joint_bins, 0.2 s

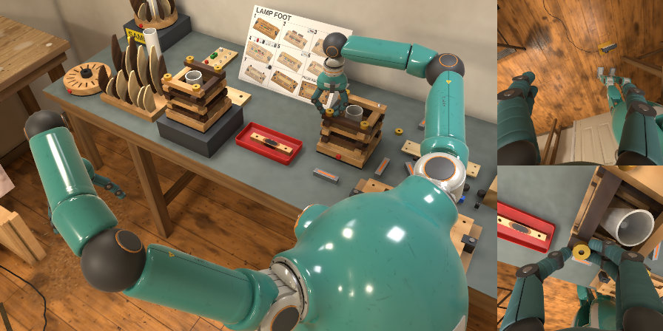R joints 101 75 -82 88 104 -89 163, 511 -324 185, 0 0 -100, -63 -78 0, 25, tips 0 -22 145, 12 20 146, -12 20 146. L joints -7 138 19 77 136 -95 93, 401 457 358, 0 -1 -100, 0 -100 1, 126, tips 0 75 145, 12 -74 147, -12 -74 147. Torso joints 472. Base. Camera -316 449 1112, 60 -34 -73, -53 -84 -5

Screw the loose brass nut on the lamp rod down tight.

127 128 129 128 127 127 53 56 128 127 128 128 130 128 128 130 128 128 128 128 128 128 128 128 255 128 128 128 128 128 128 128 128 128 128 128 128 128
